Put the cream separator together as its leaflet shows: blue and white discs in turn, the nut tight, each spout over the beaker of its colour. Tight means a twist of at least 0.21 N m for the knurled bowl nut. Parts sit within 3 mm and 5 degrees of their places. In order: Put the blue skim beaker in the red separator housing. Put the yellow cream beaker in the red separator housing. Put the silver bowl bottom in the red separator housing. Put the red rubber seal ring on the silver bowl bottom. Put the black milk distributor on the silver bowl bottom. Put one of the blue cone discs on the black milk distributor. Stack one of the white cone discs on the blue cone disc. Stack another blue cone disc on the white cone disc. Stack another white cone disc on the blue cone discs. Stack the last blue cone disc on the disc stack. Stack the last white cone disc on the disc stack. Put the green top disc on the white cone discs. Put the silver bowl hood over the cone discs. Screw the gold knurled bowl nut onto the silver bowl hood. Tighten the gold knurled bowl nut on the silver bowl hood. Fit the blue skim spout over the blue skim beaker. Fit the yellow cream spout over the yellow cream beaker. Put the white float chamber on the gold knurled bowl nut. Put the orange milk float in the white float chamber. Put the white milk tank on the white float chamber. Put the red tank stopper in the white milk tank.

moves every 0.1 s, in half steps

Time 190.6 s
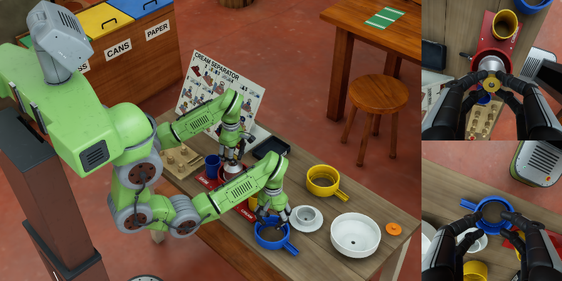C543 R527829506500600500409500542030t519477646i518523647m482523647r482477646e458781475 L497815566499600500445500416012t518514647i518486647m482485646r482514647e426775551

L497498500500548500500t500501500m500505500r500499500
L497500500498590499500t500496499i500507498m500503499r500496498
L497500500498614499500t500491497i500513496m500507497r500490496
L497498500500618500500t500488495i500518493m500513493r500484493
L497498500500620500500t500488495i500518492m500514493r500484493
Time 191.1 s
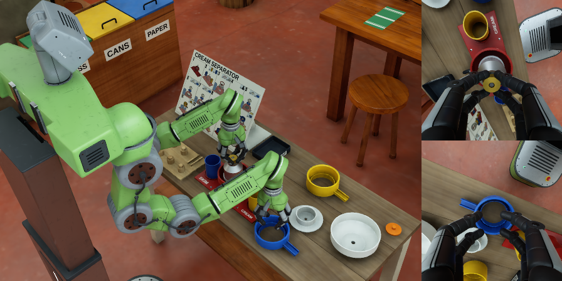C543 R527829506500600500409500542030t519477646i518523647m482523647r482477646e458781475 L498815567500600500403500475006t519510646i518489647m482490646r482510646e426774551

L497498500500620500500r500485493
L497498500498620499500
L497498500498622499500
L497498500500620500500
L497496500500620500500
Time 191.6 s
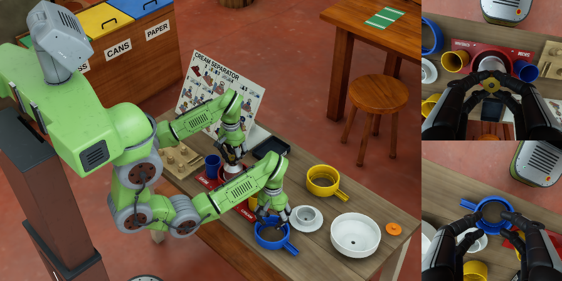C543 R527829506500600500409500542030t519477646i518523647m482523647r482477646e458781475 L498815567500600500424500565003t519509646i518489646m482491645r482509646e425772551

L497498500500620500500
L497498500498620499500
Re502502501 L496498499498620499500e496482499
L494498500500618500500
L496498502501620498500
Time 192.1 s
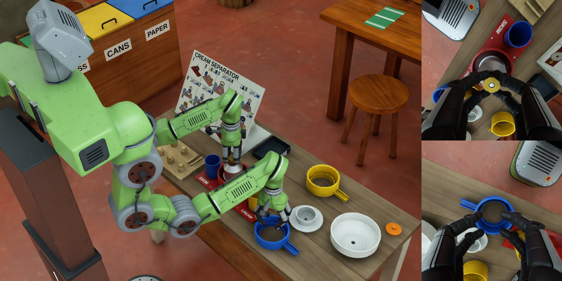C543 R528829506500600500409500542030t519477646i518523647m482523647r482477646e458781475 L498815566500600500529500596003t519509646i518490646m482491645r482509646e424769551

L496498502501620498500
L496498502498620499500
L496498502500620500500
L496498502500620500500
L496498502500620500500
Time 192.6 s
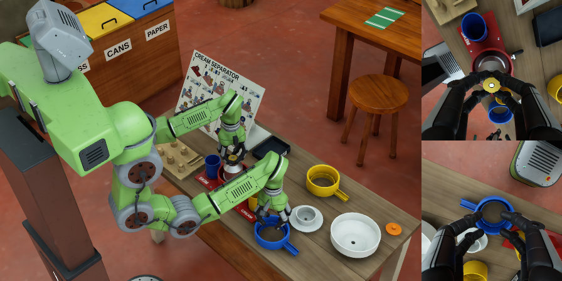C543 R527829506500600500409500542030t519477646i518523647m482523647r482477646e458781475 L498815566500600500595500531003t519509646i518490646m482491645r482509646e423766551

L496498502498620499500
L496498502498620499500
L496498502500620500500
L497498500500620500500
L497498500498620499500
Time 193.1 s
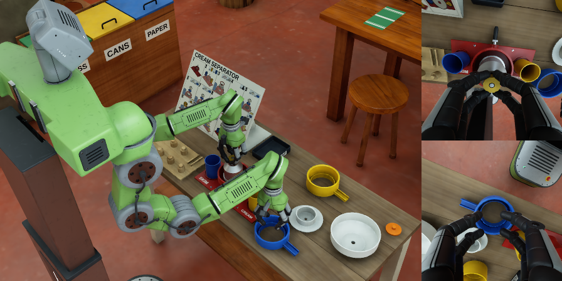C543 R527829506500600500409500542030t519477646i518523647m482523647r482477646e458781475 L498815566500600500566500425003t520509646i518490646m482491645r482509646e423762550

L497498500498620499500
L497498500500620500500
L497498500500612500500
L497496500500574500500
L497496500500530500500
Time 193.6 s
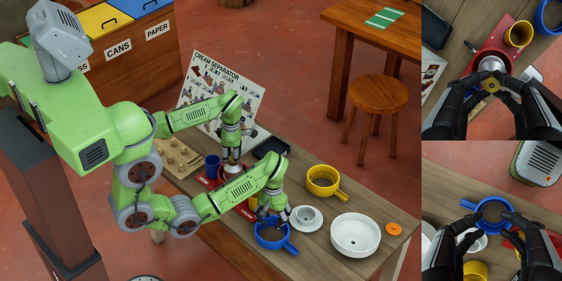C543 R527829506500600500409500542030t519477646i518523647m482523647r482477646e458781475 L498815567500600500481500402003t520509646i518490646m482491645r482509646e422758550

Lt499493497i500514494m500510496r500488495
Lt499494497i500511495m500507497r500491496
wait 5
L497494500t499495498i500510496m500506497r500492496
Lt499501499i500502498m500500499r500499498
Lt499508500i500494500m500492501r500507500
L497494500500492500500t499509500i500491500m500490501r500509500
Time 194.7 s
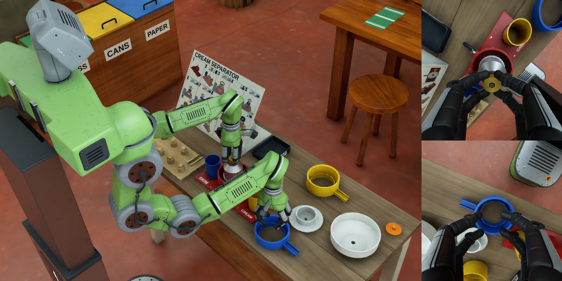C543 R527829506500600500409500542030t519477646i518523647m482523647r482477646e458781475 L498815567500600500476500403006t519511646i518489646m482490645r482511646e422758550

Re502502501 L497494500500454500500t499509501i500491501m500490501r500509501e503496503
L497498500500410500500m500494501r500506501
L497500500500386500500t500501500i500498500m500498500r500502500
L497500500500380500500
L497500500500380500500t500499500i500501500m500501500r500499500
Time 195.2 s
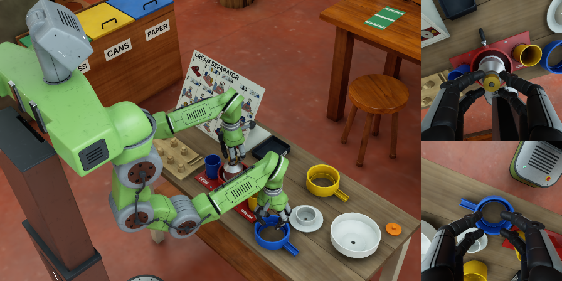C543 R527829506500600500409500542030t519477646i518523647m482523647r482477646e458781475 L498815567500600500547500412024t518520646i518480647m482480646r482520646e423760551

L497500500500380500500
L497498500500380500500
L496498499502380501500
L497498500502380501500
L497500500500380500500
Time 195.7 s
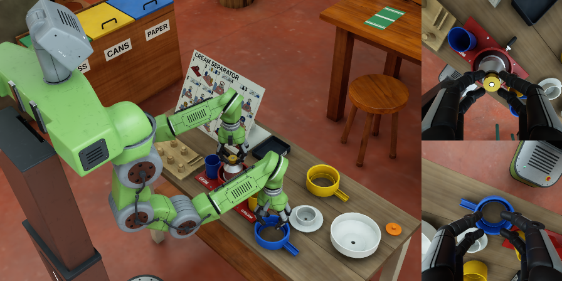C543 R527829506500600500409500542030t519477646i518523647m482523647r482477646e458781475 L498815567500600500600500498023t518519647i518481647m482481647r482519646e423764551

L497498500501378498500
L497498500502380501500
L497498500500380500500
L497498500500380500500
L497498500500380500500
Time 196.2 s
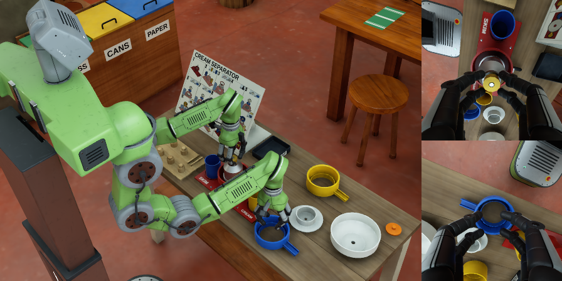C543 R527829506500600500409500542030t519477646i518523647m482523647r482477646e458781475 L498815567500600500550500587023t518519647i518481647m482481647r482519646e424768551

L497498500500380500500
L497500500502380501500
L497498500500380500500
L497498500500380500500
L497498500500380500500
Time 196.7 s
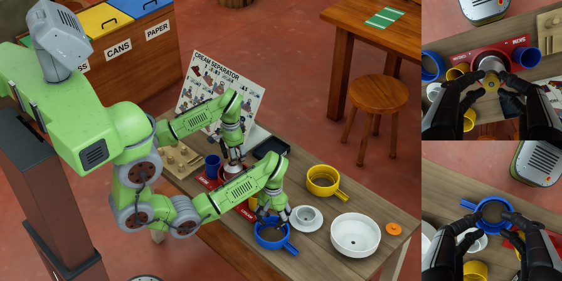C543 R527829506500600500409500542030t519477646i518523647m482523647r482477646e458781475 L498815567500600500448500585023t518519647i518481647m482481647r482519646e424771551

L497500500500380500500
L497498500500380500500
L497498500500380500500
L497498500500380500500
L497498500502380501500
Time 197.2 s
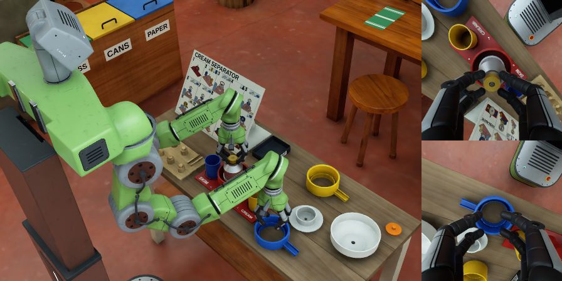C543 R527829506500600500409500542030t519477646i518523647m482523647r482477646e458781475 L498815567500600500400500496023t518519647i518481647m482481647r482519646e425773551

L497498500502380501500
L497498500501380498500
L497498500501388498500
L496498499500426500500
L497498500500470500500
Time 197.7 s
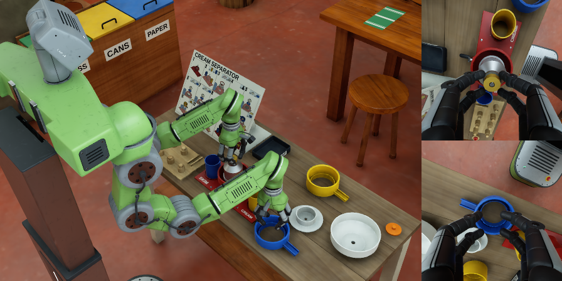C543 R527829506500600500409500542030t519477646i518523647m482523647r482477646e458781475 L498815566499600500445500417023t518519647i518481647m482481647r482519646e426775551

L497498500
hold
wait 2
L497500500t500495500i500505500m500505500r500496500
hold
Lt500495500i500505500m500505500r500496500
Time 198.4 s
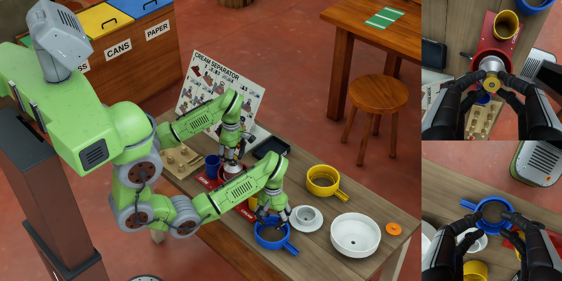C543 R527829506500600500409500542030t519477646i518523647m482523647r482477646e458781475 L498815567500600500446500416016t518516647i518484647m482484647r482517646e426775551

Lt500495500i500505500m500505500r500495500
Lt500495500i500505500m500505500
L497498500500508500500t501500500i500506500m500505500r500495500
L497500500500548500500t500497498i500505498m500504498r500496498
L497500500498590499500t500493496i500510495m500510495r500490495
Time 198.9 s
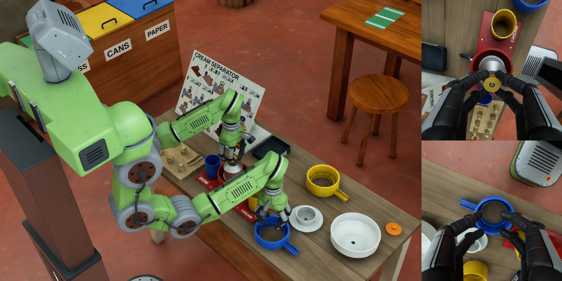C543 R527829506500600500409500542030t519477646i518523647m482523647r482477646e458781475 L498815567499600500442500418009t519513647i518488648m482488647r482514647e426774551

L497500500498614499500t499489495i500514492m500513493r500485493
L497498500500620500500i500515493m500514494r500485494
L496496499500622500500m500513494r500486494
L497496500500622500500
L497496500498622499500
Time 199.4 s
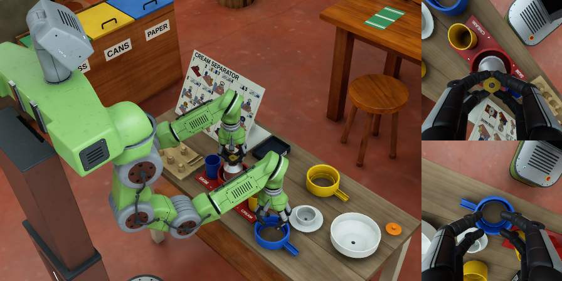C543 R527829506500600500409500542030t519477646i518523647m482523647r482477646e458781475 L498815566500600500401500517003t519510645i518490646m482491645r482510645e425773551

L497496500500620500500
L497496500500620500500
L497496500500620500500
L496496502498620499500
L496496502500622500500
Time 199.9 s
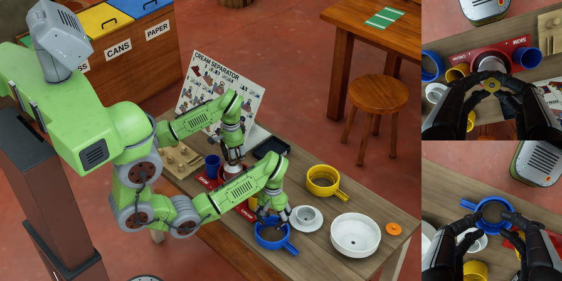C543 R527829506500600500409500542030t519477646i518523647m482523647r482477646e458781475 L498815566500600500457500590003t519510645i518490646m482491645r482510645e424771551

L497496500500622500500
L497498500500620500500
L497496500498620499500
L497496500498620499500
L499498502500620500500
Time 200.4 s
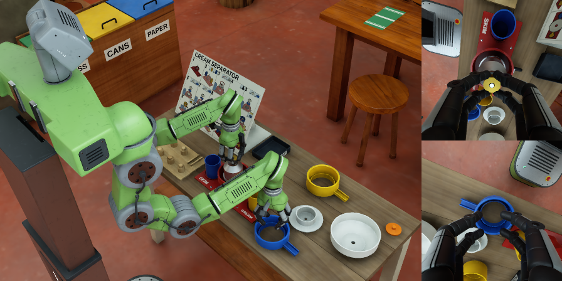C543 R527829506500600500409500542030t519477646i518523647m482523647r482477646e458781475 L498815566500600499567500574003t519509645i518490646m482491645r482510645e424769551

L497496500500620500500
L497496500500622500500
L497498500498622499500
L497496500498622499500
L497496500498620499500
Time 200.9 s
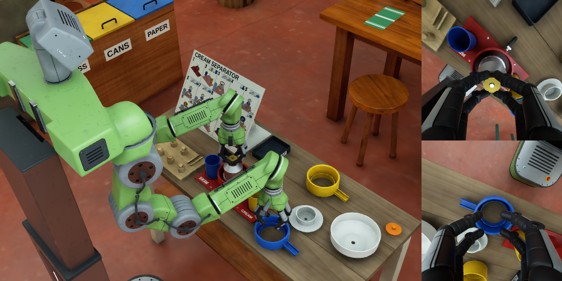C543 R527829506500600500409500542030t519477646i518523647m482523647r482477646e458781475 L498815567499600500597500477003t519509645i518490646m482491645r482510645e423765551

L497496500498620499500
L497498500498622499500
L497498500500622497500
L497496500501622498500
L497496500500620500500
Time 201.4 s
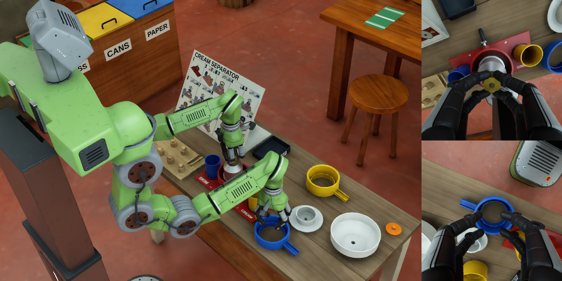C543 R527829506500600500409500542030t519477646i518523647m482523647r482477646e458781475 L498816567500600500537500407003t519509645i518490646m482491645r482510645e422761550

L497498500499612502500
L497496500498574499500
L497496500500530500500
L497498500500492500500
hold
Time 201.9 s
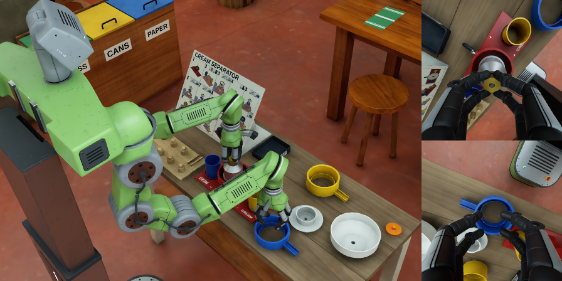C543 R527829506500600500409500542030t519477646i518523647m482523647r482477646e458781475 L498816567499600500474500404003t519509645i518491646m482491645r482510645e423759550

hold
hold
hold
Lt500494498i500510496m500509496r500491496
L497496500t500498499i500503499m500503499r500497499
Lt500501500i500499500m500499500r500501500
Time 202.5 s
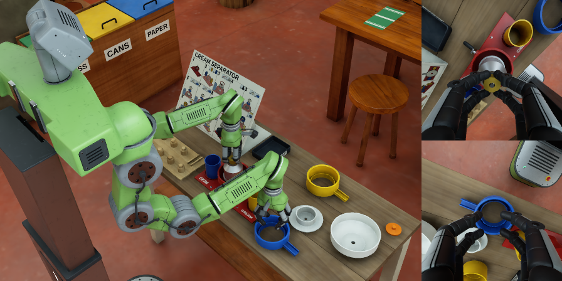C543 R527829506500600500409500542030t519477646i518523647m482523647r482477646e458781475 L498815567500600500479500402004t519510646i518490646m482490645r482511646e423759550

L497496500500492500500t500501500i500499500m500499500r500501500
L497496500500452500500t500502500i500498500m500498500r500502500
L497498500500408500500t500502500i500498500m500498500r500502500
L497498500500384500500t499507500i500492500m500493500r500507500
L496498499500378500500t499515500i500484500m500485500r500515500
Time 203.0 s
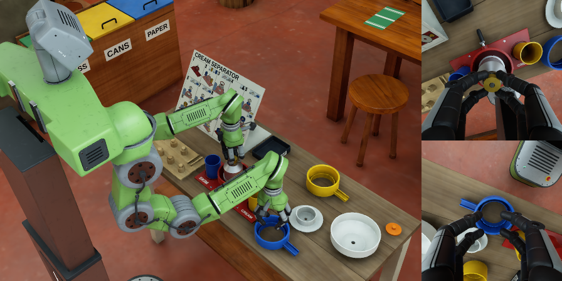C543 R527829506500600500409500542030t519477646i518523647m482523647r482477646e458781475 L498815567500600500531500405011t519514646i518487646m482487646r482514646e423761551

L495498496502378501500t499516500i500479499m500481500r500520500
L492500493502378501500t500510501i500487500m500488501r500512501
L496498489500378500500i500495501m500495501r500504501
L498500487500378500500i500501501
L505498488500380500500
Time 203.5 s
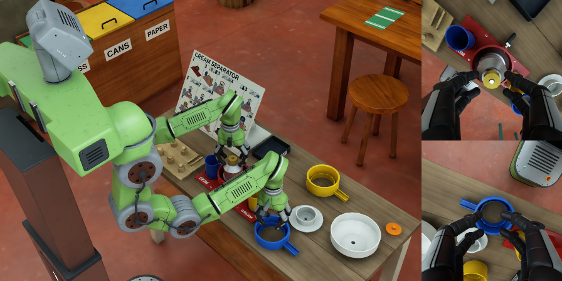C543 R527829506500600500409500542030t519477646i518523647m482523647r482477646e458781475 L497815565500600499599500484043t519529647i518470647m482471647r482530647e423766550

L508500491502380501500
L512498495502378501500
L514498499500378500500
L513498506501378498500
L509500514501378498500
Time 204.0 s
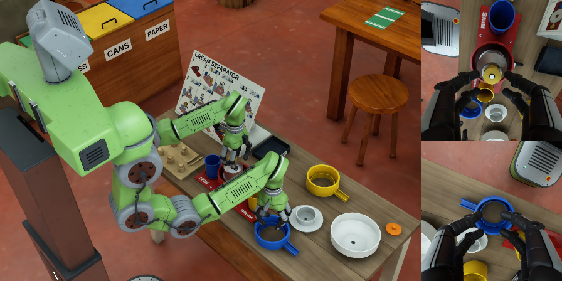C543 R527829506500600500409500542030t519477646i518523647m482523647r482477646e458781475 L501815564500600500553500585042t519529647i518471647m482471647r482529647e426768550

L504498517500378500500
L500498518500378500500
L497498519500378500500
L493500518500378500500
L488498516501378498500
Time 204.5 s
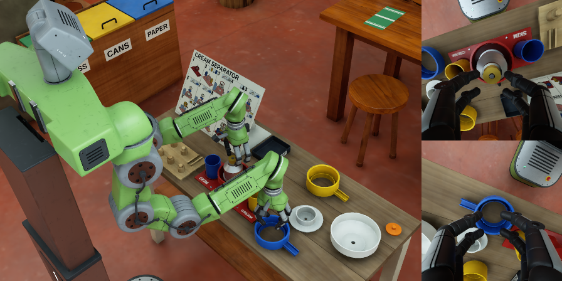C543 R527829506500600500409500542030t519477646i518523647m482523647r482477646e458781475 L501816569500600500449500586042t519529647i518471647m482471647r482529647e428769552

L484498515502378501500
L482498511500378500500
L482498508500380500500
L479500503500378500500
L480500501502386501500
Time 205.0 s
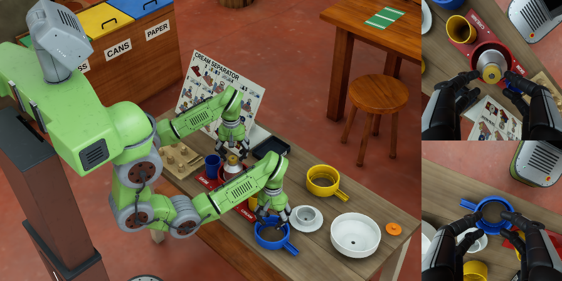C543 R527829506500600500409500542030t519477646i518523647m482523647r482477646e458781475 L497815571500600500400500497042t519529647i518471647m482471647r482529647e426773553

L486498501500426500500
L493498499500470500500
hold
hold
hold
hold
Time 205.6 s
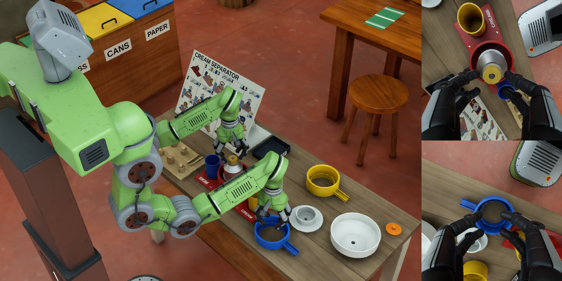C543 R527829506500600500409500542030t519477646i518523647m482523647r482477646e458781475 L496816571500600500403500474042t519529647i518471647m482471647r482529647e425774553

L499500502500512500500t500494500i500506500m500506500r500494500
L499500502500520500500t500488500i500511500m500512500r500489500
L499500502500516500500t500488500i500512500m500512500r500488500
Lt500495498i500507498m500507498r500493498
Lt500484493i500524490m500521491r500479491
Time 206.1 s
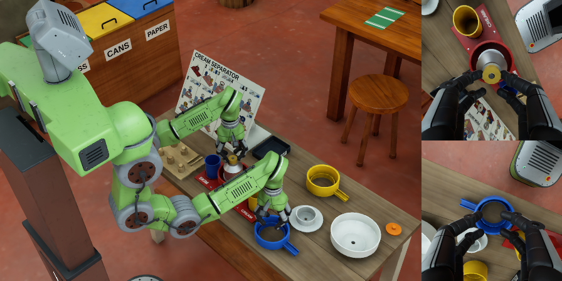C543 R527829506500600500409500542030t519477646i518523647m482523647r482477646e458781475 L497816571499600500401499484027t519521647i518478647m482483646r482517646e425774553

L500500500500508500500t500472485i500540477m500535479r500465479
L506498500500548500500t500468482i500546471m500537475r500463475
L511498499498592499500i500544472m500527482r500473482
L515498495498616499500t499466481i500547471m500528481r500472481
L514498491498620499500t499466482r500472482
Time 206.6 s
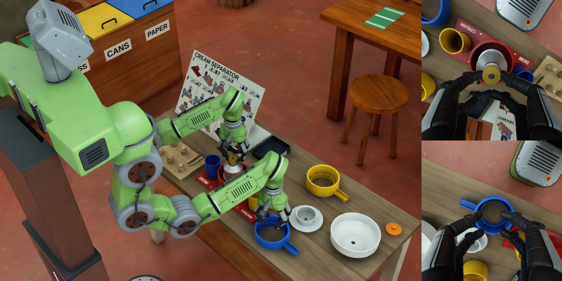C543 R527829506500600500409500542030t519477646i518523647m482523647r482477646e458781475 L499816571500600500407500536024t519519646i518479646m482495640r482505640e427772553

L511496488500620500500
L509498484500622500500
L504498483498622499500
L500498482498620499500
L497498482500620500500
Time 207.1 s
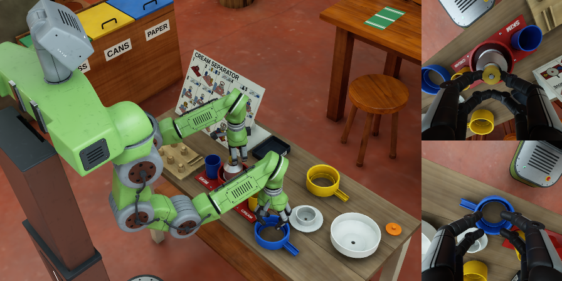C543 R527829506500600500409500542030t519477646i518523647m482523647r482477646e458781475 L502816567500600500487500599024t518519646i518479646m482495640r482505640e428769551

L493498481500620500500
L489498482500620500500
L486498485500612500500
L488498489500574500500
hold
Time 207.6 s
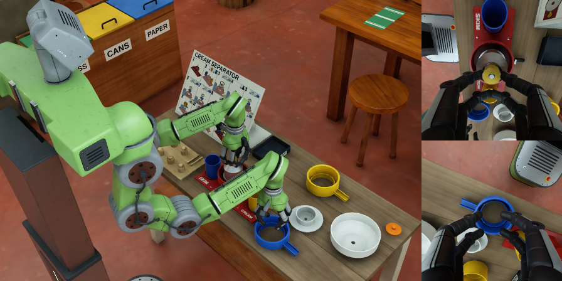C543 R527829506500600500409500542030t519477646i518523647m482523647r482477646e458781475 L501816563500600500574500567024t518519646i518480646m482495640r482505640e426768550

L494498500500506500500
hold
hold
L493498499500512500500
L491498498500528500500
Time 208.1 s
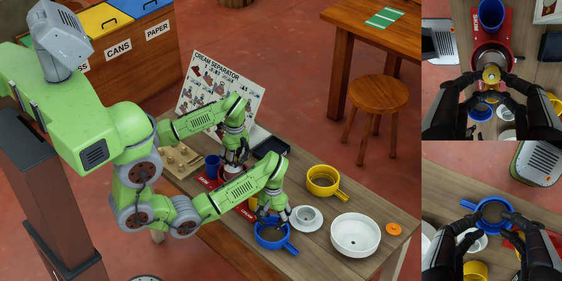C543 R527829506500600500409500542030t519477646i518523647m482523647r482477646e458781475 L501816563500600500578500562024t518519646i518480646m482495640r482505640e426768549

L490498496500536500500
L490498496500536500500
L490498499500536500500
L490498499500536500500
L490498499500538500500
